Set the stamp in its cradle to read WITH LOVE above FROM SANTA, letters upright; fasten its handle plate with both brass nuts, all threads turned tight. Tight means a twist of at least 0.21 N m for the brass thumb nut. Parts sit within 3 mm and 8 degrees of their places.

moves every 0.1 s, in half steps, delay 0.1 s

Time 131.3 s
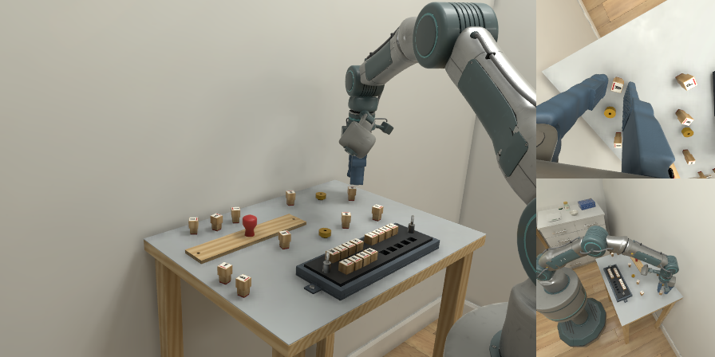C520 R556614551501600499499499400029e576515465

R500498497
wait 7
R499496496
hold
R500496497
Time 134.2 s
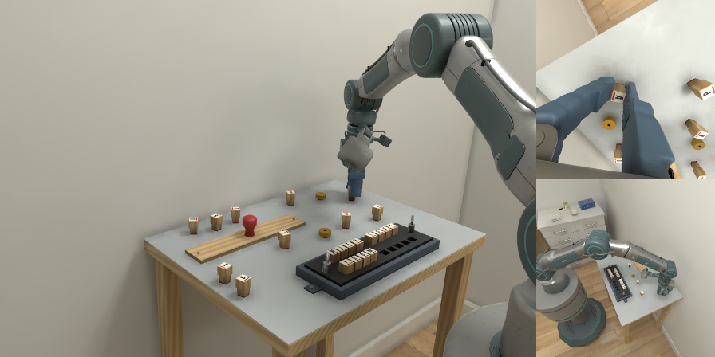C520 R556621552501600499498499400019e575519467

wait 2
R500484497
R500468497
R502448496
R502440489500508500500
R508442467500532500500
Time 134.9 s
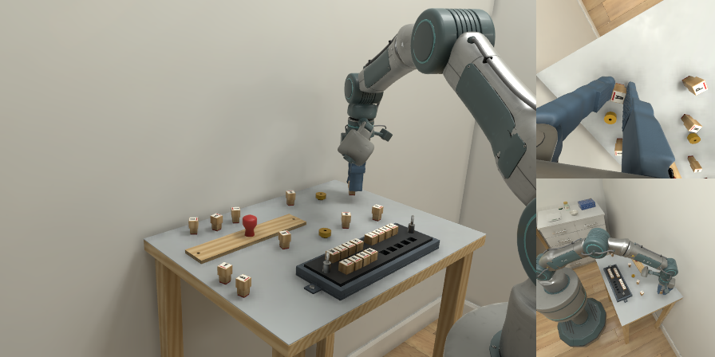C520 R556616552501600499498499400019e575517466

R513454440500560500500
R521464417500584500500
R523472403498598501500
R525478399498604501500
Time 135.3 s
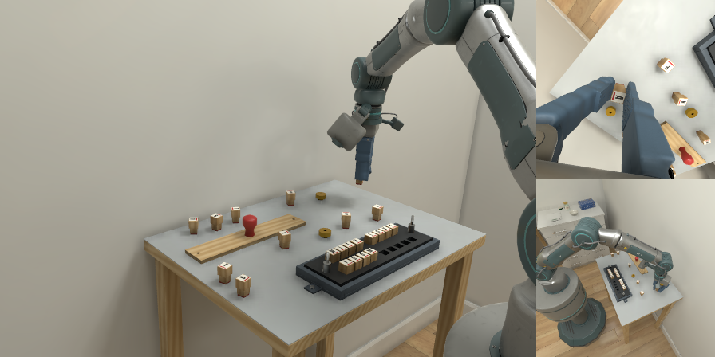C520 R559607542501600500460500408019e577503457

R525482399498606501500
R525486397497606502500
R525490397497606502500
R525492399498606501500
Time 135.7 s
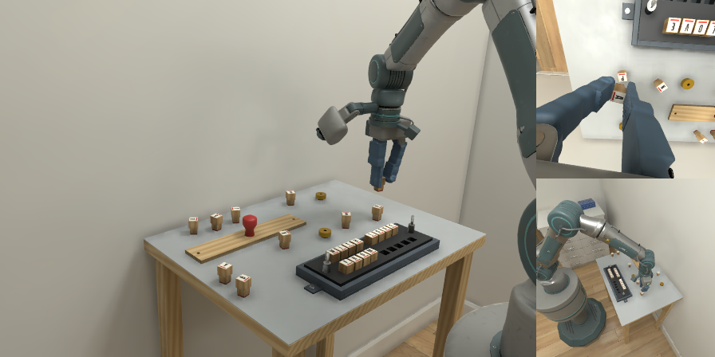C520 R564603521499600500408499461019e581487442

R525496399498604501500
R525498402498600501500
R522502409500594500500
R518508424499580498500
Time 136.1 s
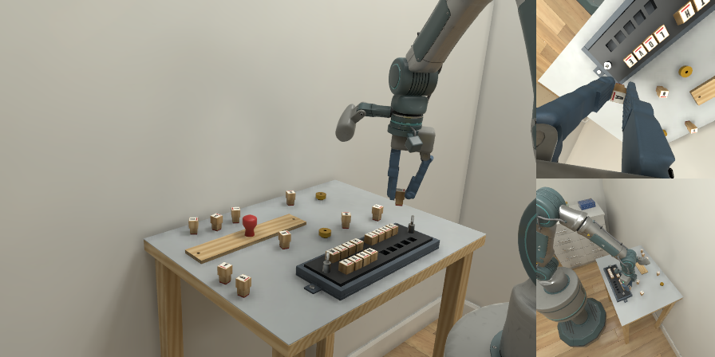C520 R569603500498600501406498535019e585477428

R515516439499564498500
R510532463499538498500
R504542482500516500500
R501538494
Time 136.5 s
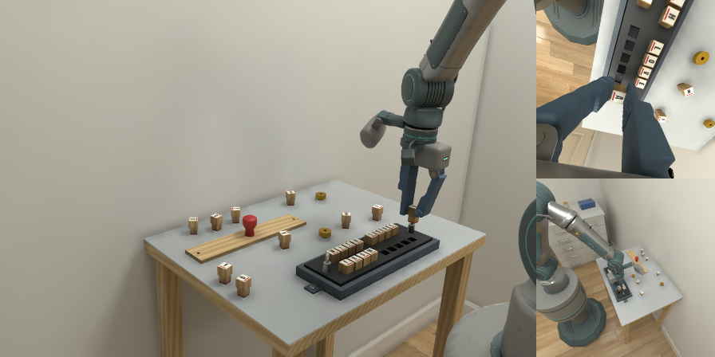C520 R573607487499600502432498574019e586474421

R500524497
R500510497
R500502497
hold
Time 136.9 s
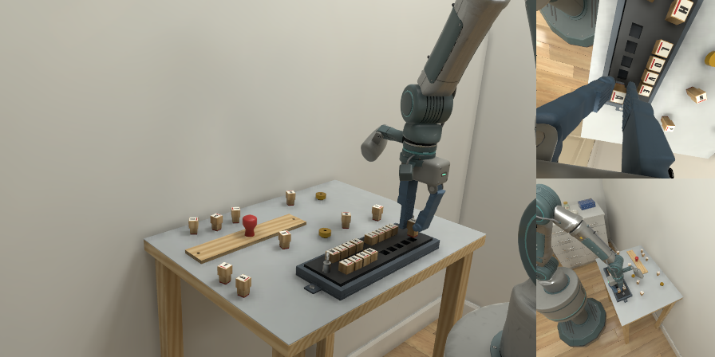C520 R573613487499600502433498575019e585476425

hold
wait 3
R500502500
R500506500
R500506500
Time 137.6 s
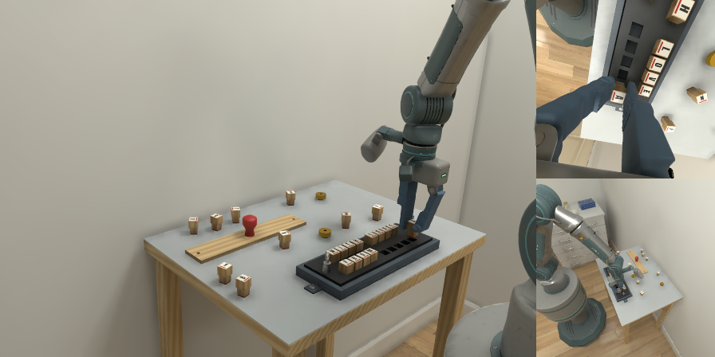C520 R573614487499600502433498574019e585476426

R500504497
R500504497
R500506497
R500508497
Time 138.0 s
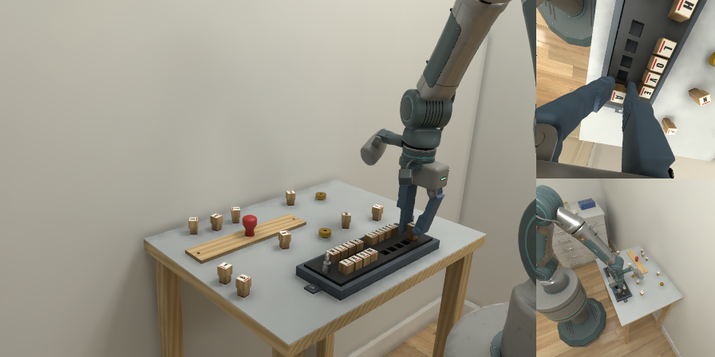C520 R573616487499600502433498574019e585477427

R500508497
R500506497
hold
hold
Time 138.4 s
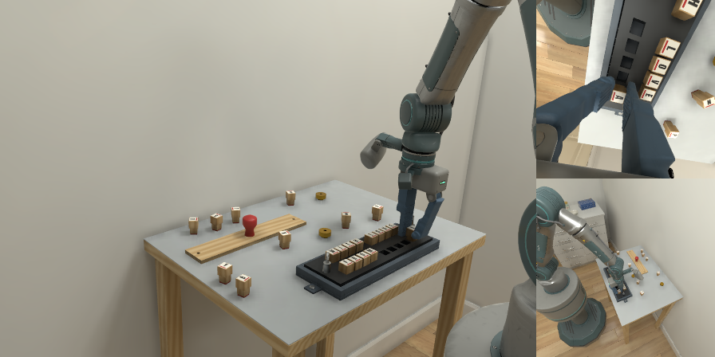C520 R573618487499600502433498574019e585478429

hold
R499502498
R499506498
R500506497
R502502499500500500510
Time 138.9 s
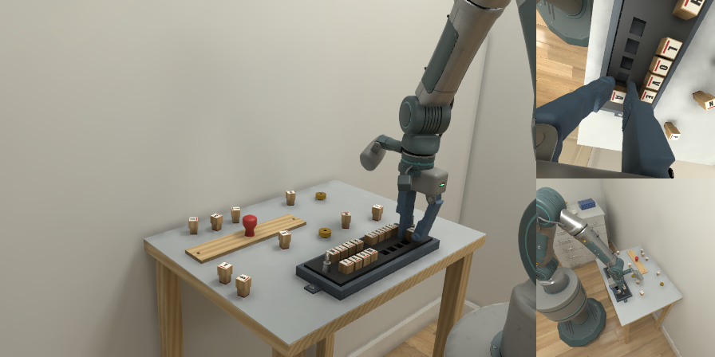C520 R573619487499600502433498575019e585478430

R500498497500502500505
hold
hold
hold
R500496500
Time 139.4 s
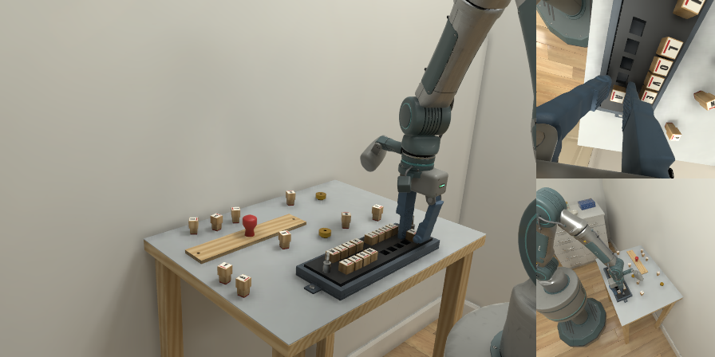C520 R573619487499600501434498575024e585479430

R498492501
R499480498
R498468497500496500505
R488462501500484500500
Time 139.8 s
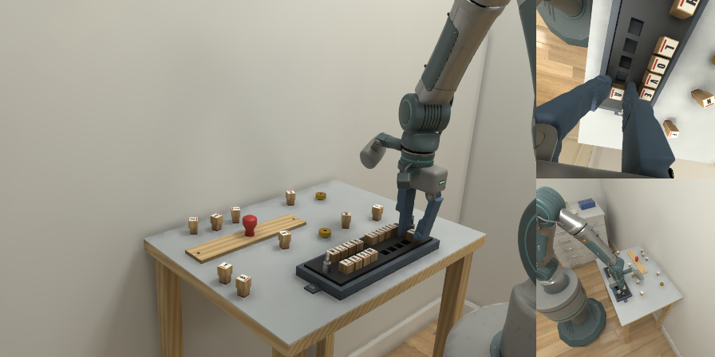C520 R573617487499600501434498575024e585478429

R476462505498468501500
R455466513497440502500
R437474519495416504500
R427482522492400503500
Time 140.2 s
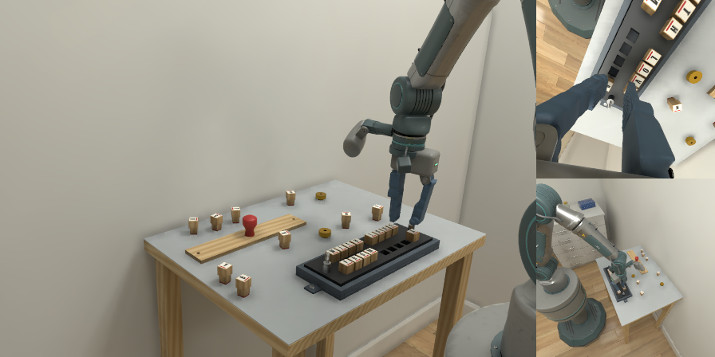C520 R566609490498600499413498550029e584476426

R424486522492396503500
R422490523493394500500
R422490523494394499500
R425492523493394498500
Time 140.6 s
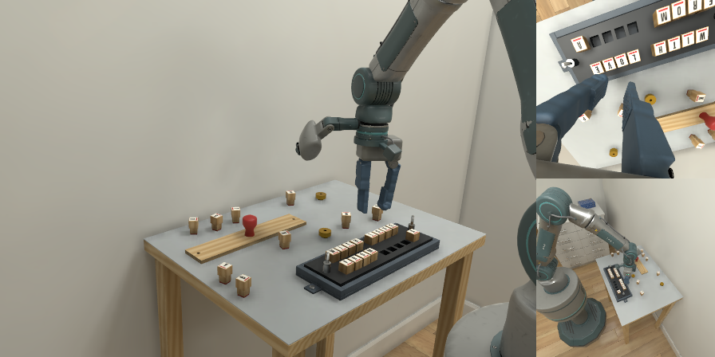C520 R550607495501600492403500477029e576481431

R426492525493394498500
R426496525495394496500
R426496525496394495500
R426496525498394494500
